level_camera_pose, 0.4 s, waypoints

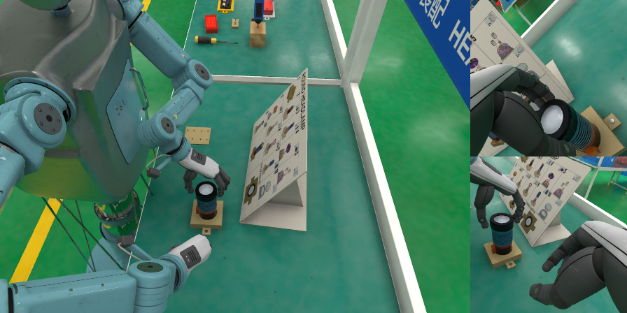R -97 722 367, -25 88 41, 85 0 53, 12, tips 16 28 124, 15 66 125, 6 43 74. L -69 773 571, 0 100 -1, -100 0 5, 62, tips 16 -8 125, 24 -85 125, 6 -85 125. Base. Camera 904, 1 75 67, 100 -1 0
R476680342475588541585500553012t500500500i500500500m500500500 L483693393500600499400500505062t500500500i500500500m500500500 B500500500

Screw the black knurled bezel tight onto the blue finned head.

R476681342475588541585500553012i501499500m500500499 L483693393500600499400500504056t500495500i500505500m500505500
